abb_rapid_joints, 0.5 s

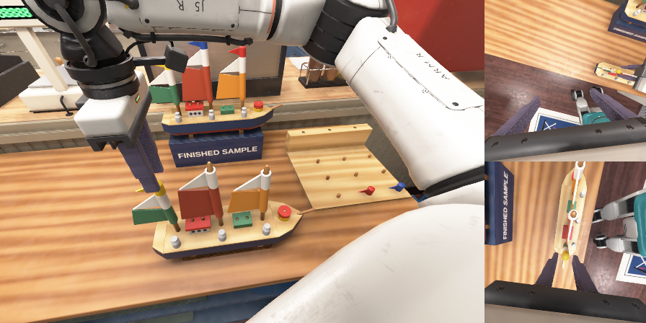R joints 109 18 -90 91 -72 95 8, 435 -36 271, 0 0 -100, -92 40 0, 36. L joints 151 30 -123 64 134 -116 29, 434 270 516, 0 0 -100, 0 -100 0, 128. Torso joints 363. Base. Head -32 44. Camera 140 -44 546, 61 -38 -69, -53 -85 0
T_ROB_R: MoveAbsJ [109.2,18.1,-90.2,91.4,-71.7,94.9,7.8], vmax, fine, tool0;
T_ROB_R: g_MoveTo 36.1;
T_ROB_L: MoveAbsJ [150.8,30.4,-122.5,63.8,134.1,-115.5,28.5], vmax, fine, tool0;
T_ROB_L: g_MoveTo 128.0;
Set_torso [363.2];
Set_base [0.0,0.0,0.0];
Set_head [-32.2,44.0];

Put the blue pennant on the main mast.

T_ROB_R: MoveAbsJ [110.9,28.8,-89.1,91.0,-71.3,100.2,-2.3], vmax, fine, tool0;
T_ROB_L: MoveAbsJ [150.8,30.5,-122.6,64.0,134.1,-115.5,28.6], vmax, fine, tool0;
Set_head [-32.1,43.9];
